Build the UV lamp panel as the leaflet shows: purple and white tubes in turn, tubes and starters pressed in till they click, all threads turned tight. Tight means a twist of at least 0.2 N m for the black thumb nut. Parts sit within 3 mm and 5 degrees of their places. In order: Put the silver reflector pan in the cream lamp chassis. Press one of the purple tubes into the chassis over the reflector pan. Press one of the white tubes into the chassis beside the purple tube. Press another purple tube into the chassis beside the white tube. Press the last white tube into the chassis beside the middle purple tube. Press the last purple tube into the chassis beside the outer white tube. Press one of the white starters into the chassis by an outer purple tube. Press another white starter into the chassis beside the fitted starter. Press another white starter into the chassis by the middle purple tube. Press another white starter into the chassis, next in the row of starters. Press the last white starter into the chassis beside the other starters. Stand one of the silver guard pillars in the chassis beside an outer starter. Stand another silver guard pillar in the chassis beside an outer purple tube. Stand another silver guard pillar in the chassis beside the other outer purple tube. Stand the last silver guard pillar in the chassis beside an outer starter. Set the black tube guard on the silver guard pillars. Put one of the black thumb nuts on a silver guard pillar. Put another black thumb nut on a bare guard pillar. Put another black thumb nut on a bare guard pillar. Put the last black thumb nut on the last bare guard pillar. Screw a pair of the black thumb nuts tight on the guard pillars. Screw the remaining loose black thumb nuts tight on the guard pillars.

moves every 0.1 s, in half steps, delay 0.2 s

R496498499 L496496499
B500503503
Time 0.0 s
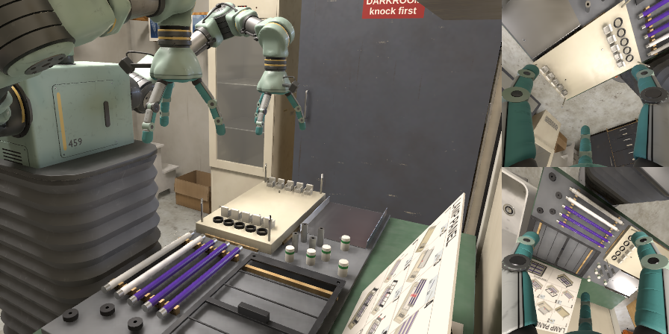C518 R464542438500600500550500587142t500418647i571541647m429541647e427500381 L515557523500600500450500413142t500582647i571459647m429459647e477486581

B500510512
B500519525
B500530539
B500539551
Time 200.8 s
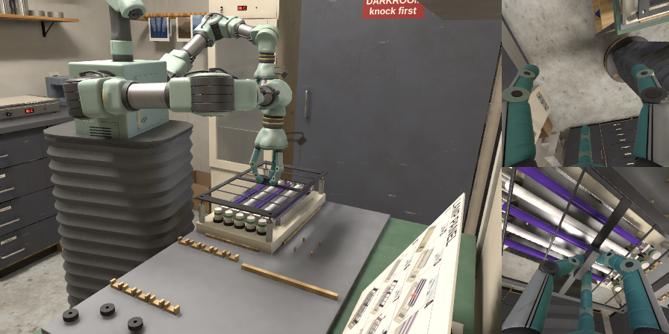C518 R514597523496600493452492413021t500490646i518514648m481514648e477530469 L514557629500600500476500403142t500582647i571459647m429459647e461487674

hold
hold
hold
R496500501
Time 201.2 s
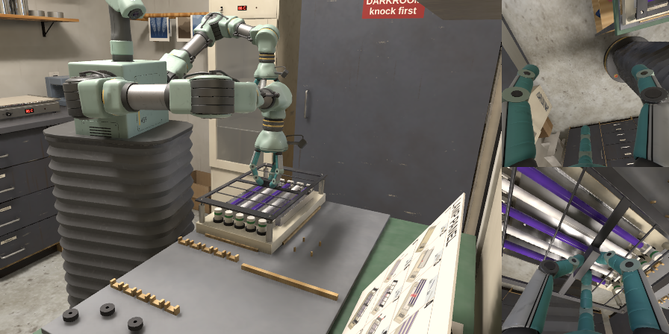C518 R514598523496600493452492413021t500490646i518514648m481513648e477530469 L514557629500600500476500403142t500582647i571459647m429459647e461487674

R496504501
R496508501
R497508500
R497506500
R497504500
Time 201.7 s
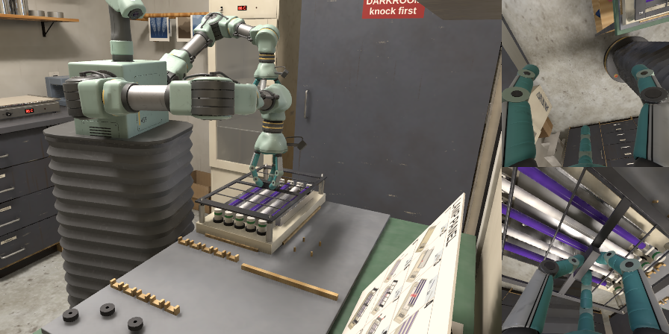C518 R514600523496600493452492413021t500490646i518514648m481513648e477532469 L514557629500600500476500403142t500582647i571459647m429459647e461487674

hold
R496500498
hold
hold
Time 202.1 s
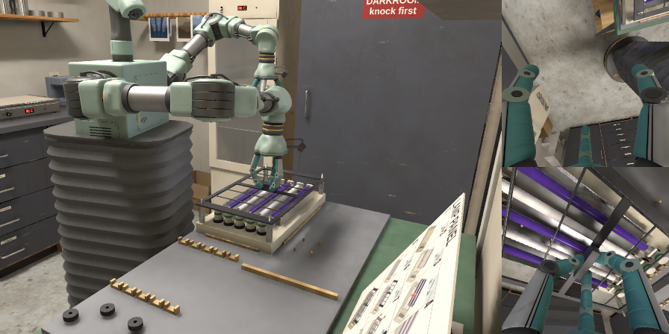C518 R514601523496600493452492413021t500490646i518514648m481513648e477532469 L514557629500600500476500403142t500582647i571459647m429459647e461487674

hold
Rt500512494i500498500m500498500
Rt500499500i499500500m501500500
R496496498t500498500i501500500m499500500
R496492498t500497500i503500500m497500500e500506500
R495484494t500497499i504500499m496500499
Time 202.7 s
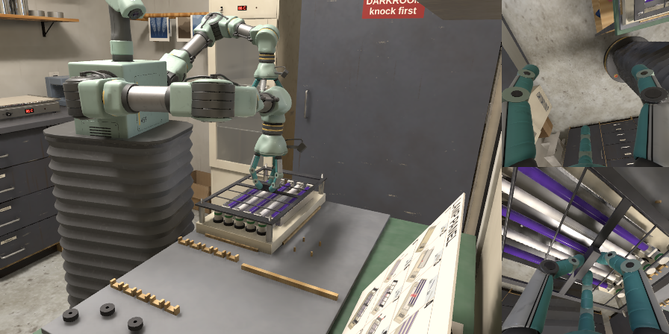C518 R514601523496600493452492413025t500488647i519516648m481515648e477532469 L514557629500600500476500403142t500582647i571459647m429459647e461487674

R493472488t500488499i507502499m492502499
R481462464t500484499i507501499
R469460438502500499500t500487500i503499500m497500500
R453464402t500496501i499497500m502498500
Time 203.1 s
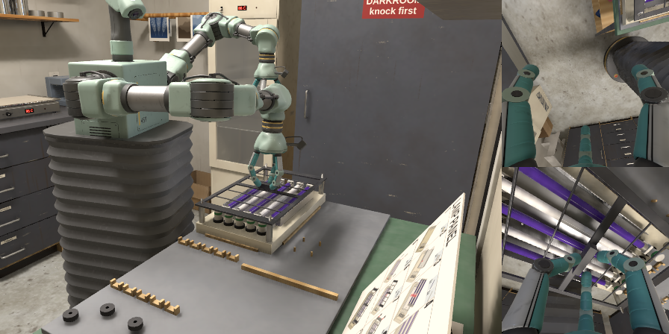C518 R513598521496600493452492413039t500478646i525517647m475516647e476531467 L514557629500600500476500403142t500582647i571459647m429459647e461487674

R441474378502502499500i496497500m504497500
R433484362502502499500t500502500
R429492357
R428496358503502500500i499499500m501499500
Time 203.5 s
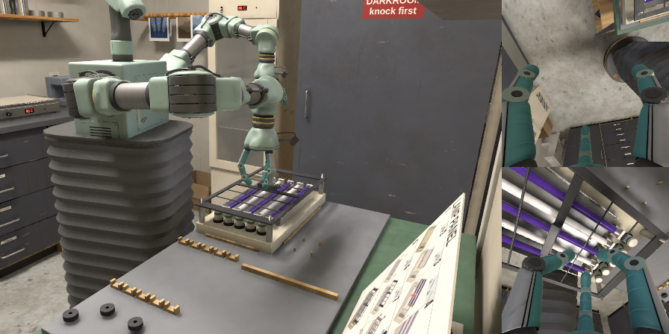C518 R504593502497600494451494413038t500473647i523514647m477514647e464527448 L514557628500600500476500403142t500582647i571459647m429459647e461487674

R429496360
R429498360502504499500
R431498358
R429496357
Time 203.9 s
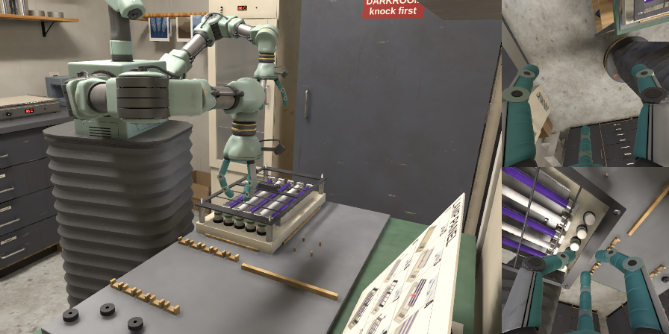C518 R491592477498600496450495413036t500474646i522513647m478513647e443527429 L514557629500600500476500403142t500582647i571459647m429459647e461487674

R429498357501502502500
R431498358
R431498358502502499500
R431496358502502499500
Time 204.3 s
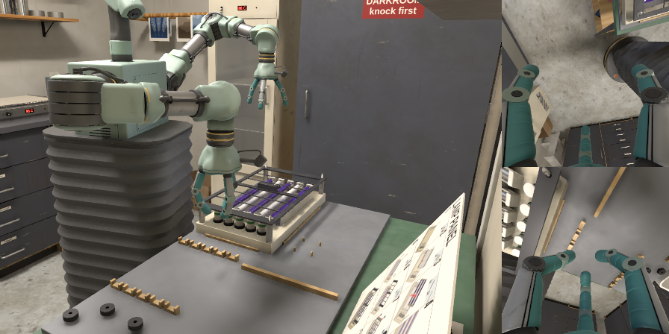C518 R479592451498600497449497414036t500474646i522513647m478513647e419528418 L514557628500600500476500403142t500582647i571459647m429459647e461487674

R431498358
R432498360500502500500
R432500360500502500500
R433500362
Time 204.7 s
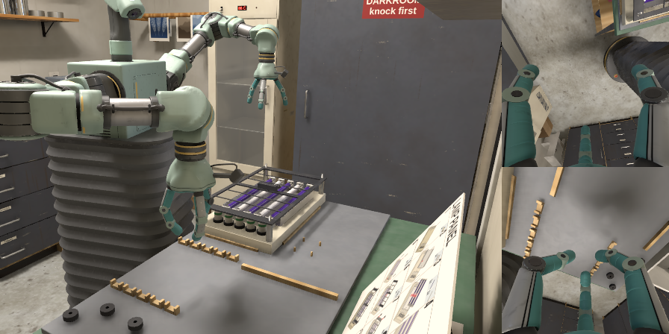C518 R467593426499600499448498415036t500474646i522513647m478513647e398531414 L514557628500600500476500403142t500582647i571459647m429459647e461487674

R433508364502502499500
R436526372
R441544384
R451564406500502500500
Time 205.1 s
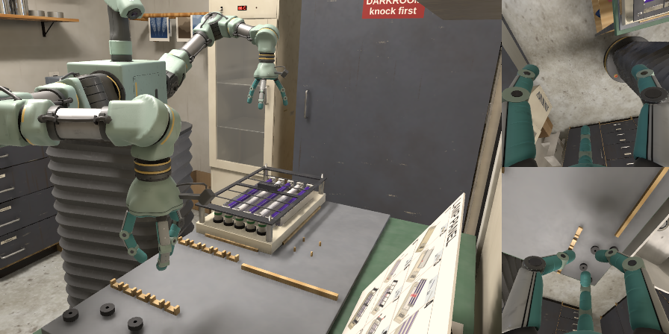C518 R456594401500600500447500415036t500474646i522513647m478513647e386535414 L514557628500600500476500403142t500582647i571459647m429459647e461487674

R464576429
R477582455
R487578474497500500500
R493562491
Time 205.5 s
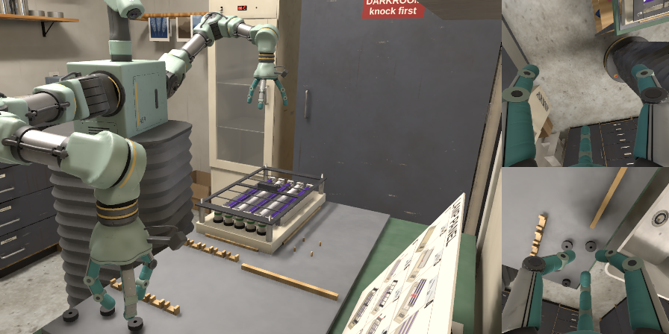C518 R448608387499600501446500416036t500474646i522513647m478513647e385538414 L514557628500600500476500403142t500582647i571459647m429459647e461487674

R496544498
R496522501
R498506501
hold
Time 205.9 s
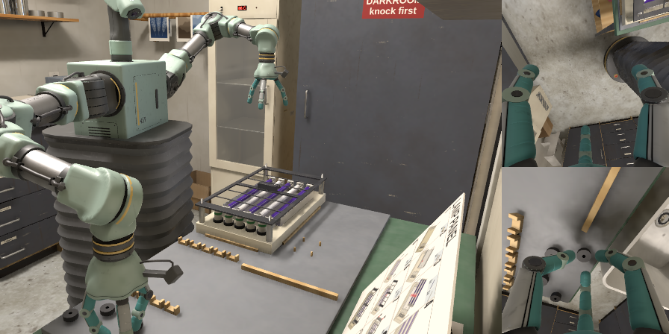C518 R448617385499600500446500416036t500474646i522513647m478513647e386539414 L514557628500600500476500403142t500582647i571459647m429459647e461487674

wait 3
R498496504
R499496506
hold
hold
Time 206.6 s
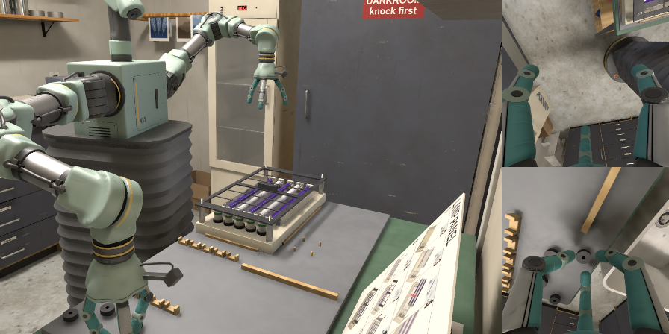C518 R448617385500600500446500416036t500474646i522513647m478513647e386539414 L514557628500600500476500403142t500582647i571459647m429459647e461487674

R500496503
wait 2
R498508504
R497520505
R495528504
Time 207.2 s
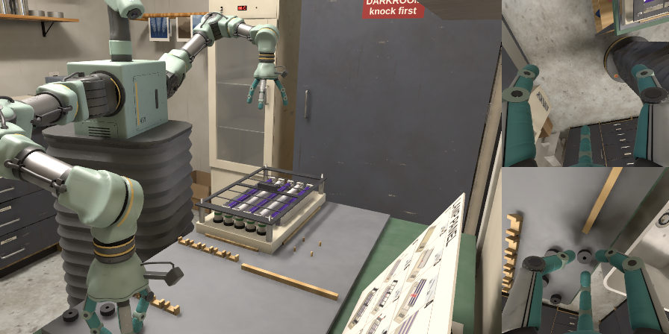C518 R448618385500600500446500416036t500474646i522513647m478513647e386539414 L514557628500600500476500403142t500582647i571459647m429459647e461487674

R497524502
R497514502
hold
hold
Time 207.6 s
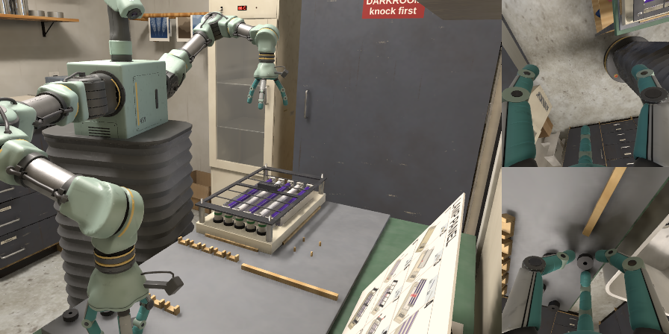C518 R448622386499600500446500416036t500474646i522513647m478513647e387540414 L514557628500600500476500403142t500582647i571459647m429459647e461487674

hold
Rt500504501i496497500m504497500
Ri495497500m505497500
Rt500505500m505497500
Rt500506500i495497500m505497500
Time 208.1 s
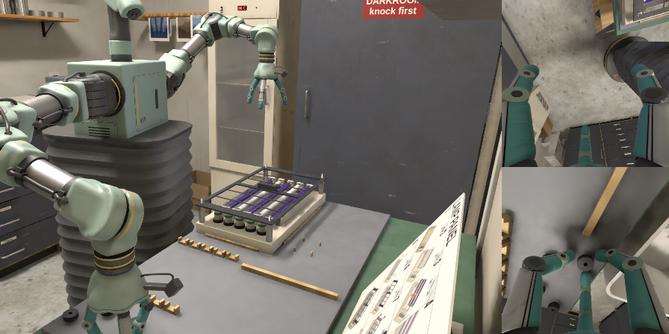C518 R447623386500600500446500416033t500476647i521512647m479512647e387540414 L514557628500600500476500403142t500582647i571459647m429459647e461487674

Rt500506500i495497500m505497500
Rt500506500i495497500m506497500
Rt500504498i495497497m506497497
Rt500508495i489493493m512493493
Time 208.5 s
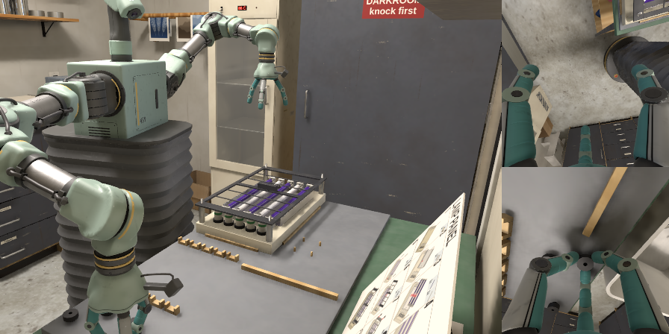C518 R447623386500600500446500416023t500481648i517510648m483510648e387540414 L514557628500600500476500403142t500582647i571459647m429459647e461487674

Rt500513493i483490489m517490489
Rt500513493i482490490m517490490
R498494501i483491491
R500484503m515491491
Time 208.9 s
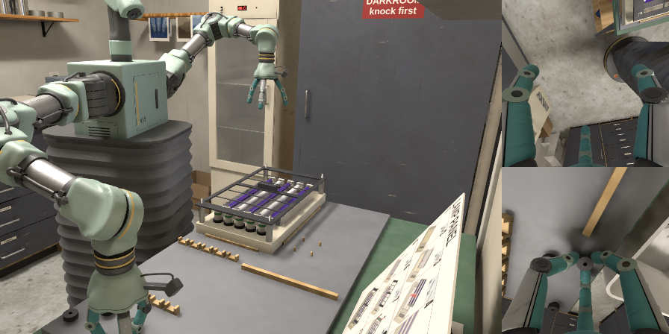C518 R447623386500600500446500416020t500481647i516509646m485509647e387540414 L514557628500600500476500403142t500582647i571459647m429459647e461487674

R500468503
R500440510
R501416517
R504396537500502500500
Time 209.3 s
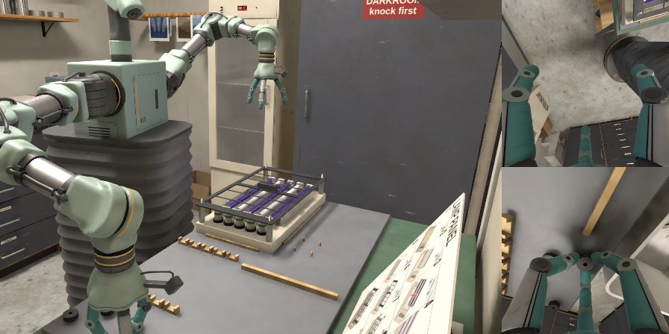C518 R448620386499600500446500416020t500482646i515509646m485509647e386539414 L514557628500600500476500403142t500582647i571459647m429459647e461487674

R509390559500504500500
R514402588500510500500
R519424610500514500500
R522452631501516502500
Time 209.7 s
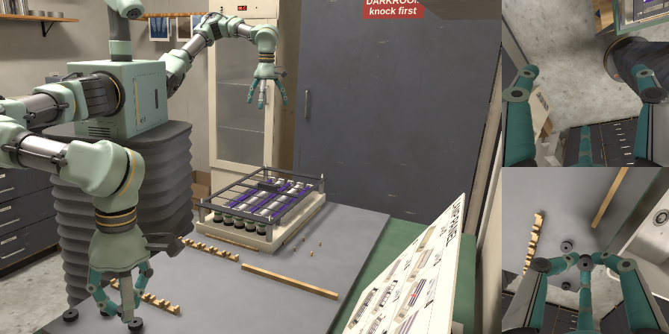C518 R449602393500600500445500417020t500482646i515509646m485509646e381537414 L514557628500600500476500403142t500582647i571459647m429459647e461487674

R527470642501518502500
R527486652501520502500e539484497 Le505500496
R527494655501520502500
R527496655502520499500
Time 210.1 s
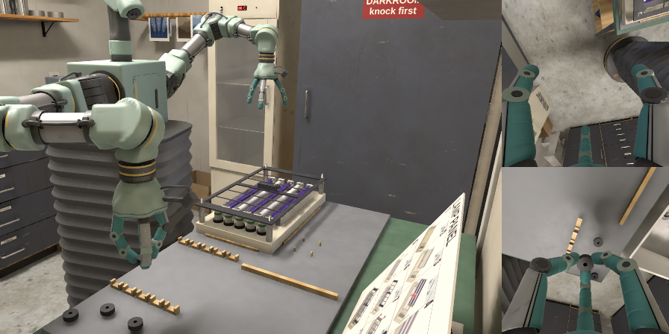C518 R454594419500600499435499424020t500482646i515509646m485509646e384536414 L514557628500600500476500403142t500582647i571459647m429459647e461487674

R527496655503520500500
R526498658503522500500
R528498657503522500500i484489491m516490491
R528498657502522499500e634482521
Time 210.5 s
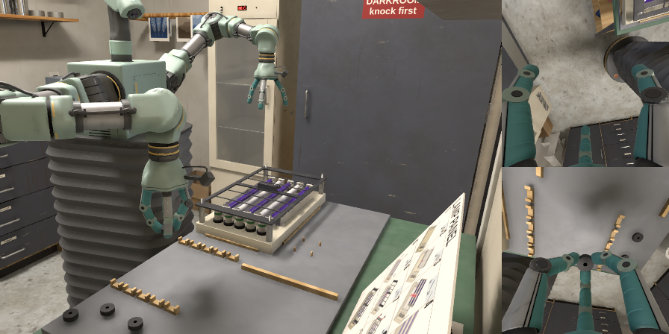C518 R458594443499600499428499431020t500482646i515509646m485509646e397532414 L514557628500600500476500403142t500582647i571459647m429459647e461487674

R528498654502520499500e643480532
R524500649503520500500e647486544
R523502638503518500500e642498553
R518504619503516500500
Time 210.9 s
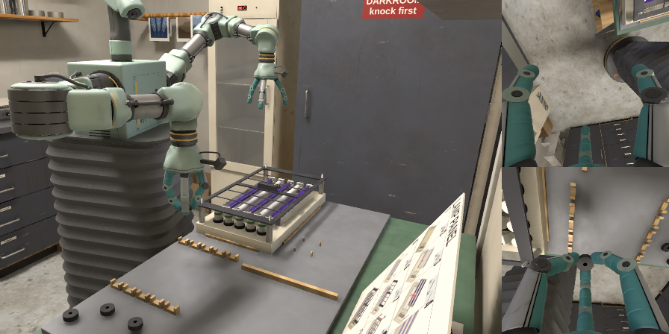C518 R464594471500600499419499441020t500482646i516509646m485509646e422529419 L514557628500600500476500403142t500582647i571459647m429459647e461487674

R515506596502512499500
R509510569500508500500
R508510545
R503508523
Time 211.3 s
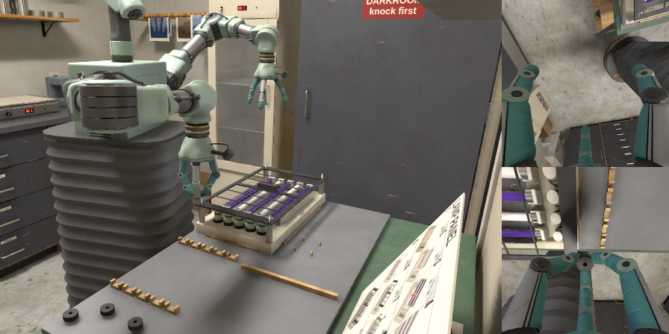C518 R467595491499600500414499448020t500482646i516509646m485509646e441530428 L514557629500600500476500403142t500582647i571459647m429459647e461487674

hold
R497500500502500499500
R496498498
hold
